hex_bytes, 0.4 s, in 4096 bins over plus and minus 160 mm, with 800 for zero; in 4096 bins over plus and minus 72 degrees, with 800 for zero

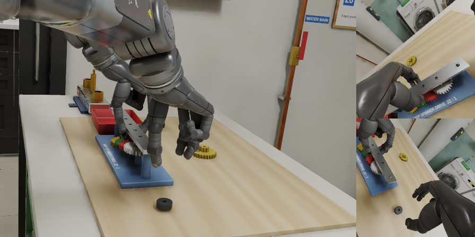R 14 244 645, 0 100 0, 63 0 77, 50, tips 15 15 124, 24 80 125, 7 80 125, -10 40 66, -21 39 59. L -63 271 852, 1 100 -1, -93 1 -37, 26, tips 15 -26 125, 24 -66 126, 6 -66 125, -10 -43 56, -22 -42 51. Base. Camera 355, 3 28 96, 99 -10 0

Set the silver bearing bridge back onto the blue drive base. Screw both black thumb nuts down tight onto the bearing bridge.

8008008008008008007DE8017E88018008008008008008008017FF8068008008008027FF78D8008008008AA7FE88880280376080180175E80280381181B7FA80D80E800800800
